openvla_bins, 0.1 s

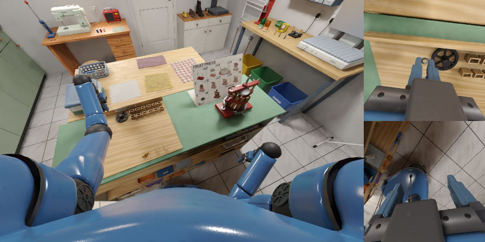R 402 258 735, 0 56 83, 94 29 -20, 94. L -508 -78 804, -1 56 83, 96 -24 17, 14. Base. Camera 1582, 0 -56 -83

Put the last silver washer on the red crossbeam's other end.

128 128 128 128 128 128 255 151 122 129 127 134 134 0 128 128 128
